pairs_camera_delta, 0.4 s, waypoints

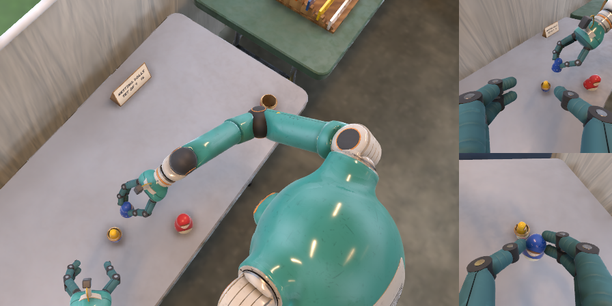R -286 149 1421, -71 55 44, -56 -82 11, 22, tips 0 -21 145, 12 17 146, -12 19 146. L -334 280 1228, -19 -53 82, 98 -3 21, 54, tips 0 36 145, 12 -35 146, -12 -35 146. Base. Camera 2245, 7 -40 -91

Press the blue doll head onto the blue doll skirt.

R: position x=-5 y=+8 z=-3 rotation rx=+0.1 ry=-0.2 rz=-0.4 grip=-15 thumb thumb_x=+0 thumb_y=+12 thumb_z=-4 index index_x=+0 index_y=-10 index_z=-3 middle middle_x=+0 middle_y=-9 middle_z=-3 | L: position x=+0 y=+0 z=+0 grip=+1 thumb thumb_x=+0 thumb_y=+0 thumb_z=+0 index index_x=+0 index_y=+0 index_z=+0 middle middle_x=+0 middle_y=+0 middle_z=+0
